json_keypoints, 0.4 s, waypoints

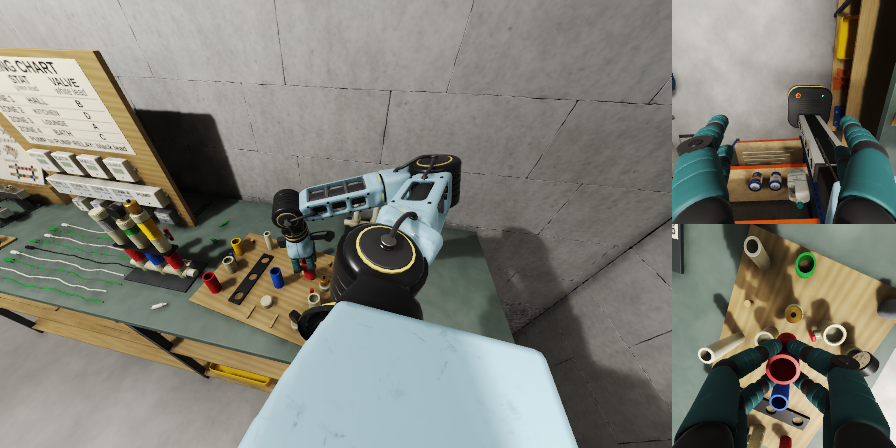R 262 -446 138, -6 -13 -99, -33 94 -10, 4, tips 20 -9 129, 19 11 130, -19 13 130, -19 -12 131. L 292 259 396, 0 0 -100, 0 -100 0, 112, tips 19 66 131, 19 -66 131, -19 -66 131, -19 66 131. Base. Head -74 43. Camera 74 -81 663, 20 -71 -68, -96 -27 0
{"right": {"points": [269.3, -430.2, 256.6, 266.0, -456.8, 139.0, 258.1, -434.2, 136.5], "thumb": [19.6, -9.4, 129.4], "index": [18.6, 10.9, 129.7], "middle": [-18.6, 13.2, 130.1], "ring": [-18.6, -12.0, 130.7]}, "left": {"points": [292.4, 259.2, 516.0, 292.1, 193.4, 395.9, 291.9, 325.1, 396.0], "thumb": [18.6, 66.1, 131.0], "index": [18.6, -66.1, 131.0], "middle": [-18.6, -66.1, 131.0], "ring": [-18.6, 66.1, 131.0]}, "base": [0.0, 0.0, 0.000], "head": [-1.300, 0.747]}

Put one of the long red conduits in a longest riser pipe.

{"right": {"points": [247.9, -499.8, 317.0, 243.6, -523.6, 199.1, 237.1, -504.8, 197.2], "thumb": [18.8, -2.8, 126.3], "index": [18.6, -2.2, 124.2], "middle": [-18.6, -1.3, 123.6], "ring": [-18.6, 2.7, 123.9]}, "left": {"points": [291.7, 259.7, 515.8, 291.6, 193.8, 395.8, 291.5, 325.5, 395.8]}, "base": [0.5, 0.5, -0.001], "head": [-1.297, 0.747]}
